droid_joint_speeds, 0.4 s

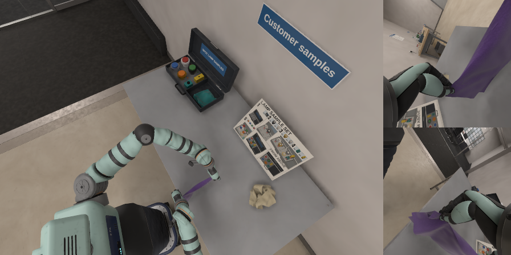R joints 65 25 -57 108 92 -81 7, 371 87 169, 16 2 -99, -17 99 -1, 0, tips 12 35 105, 19 43 106, 3 42 105. L joints 110 45 -129 79 -10 27 80, 591 126 170, 27 5 -96, -16 99 0, 0, tips 12 -34 105, 14 -45 106, 3 -45 105. Torso joints 295. Base. Camera 413 -33 1207, 14 41 -90, 94 -35 -2

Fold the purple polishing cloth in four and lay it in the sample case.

[0.08, -0.20, -0.05, -0.17, -0.13, 0.04, 0.02, 1.00, 0.000, 0.000, 0.000, 0.000, 0.000, 0.000, 0.000, 0.000, 0.000, -0.05, 0.18, 0.03, 0.07, -0.05, -0.05, -0.15, 1.00, 0.000, 0.000, 0.000, 0.000, 0.000, 0.000, 0.000, 0.000, 0.000, 0.000, 0.000, 0.000, 0.000]
